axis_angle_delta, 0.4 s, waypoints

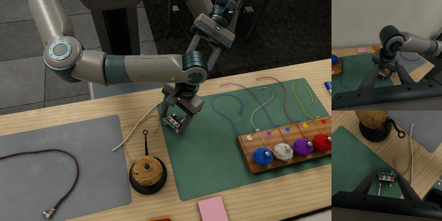R 637 107 823, 10 -18 -98, -87 -50 0, 80. L 569 179 994, 66 -63 -41, -50 -78 39, 60. Base. Camera 941 -34 1519, -45 16 -88, 27 96 4

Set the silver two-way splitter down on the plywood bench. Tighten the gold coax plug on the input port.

right position: -0.5 0.8 11.0; rotation: 0.18 -0.97 0.15 0.2
left position: 0.0 0.0 0.0
base: 0.0 0.0 0.0
